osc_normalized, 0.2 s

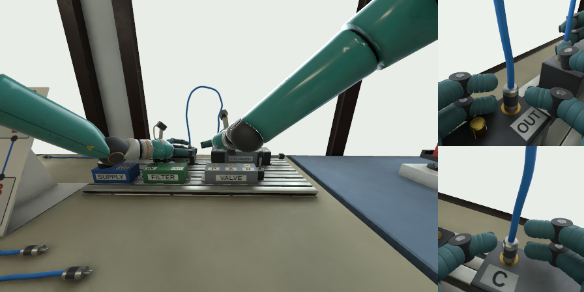R 718 17 96, 91 30 -30, 35 -93 14, 23, tips 0 -21 130, 12 19 130, -12 19 130. L 714 110 74, 70 -70 -18, -71 -70 -5, 23, tips 0 21 129, 12 -20 130, -12 -19 131. Base. Camera 200 2 234, 96 2 -29, 2 -100 0

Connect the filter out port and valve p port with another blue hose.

[0.000, 0.000, 0.000, 0.000, 0.000, 0.000, 0.60, 0.000, 0.000, 0.000, 0.000, -0.014, -0.001, 0.000, 0.000, 0.000, 0.000, 0.000, 0.000, 0.000, 0.000, 0.000, 0.61, 0.000, -0.010, -0.003, 0.000, 0.006, -0.002, 0.000, 0.006, -0.001, 0.000, 0.000, 0.000]
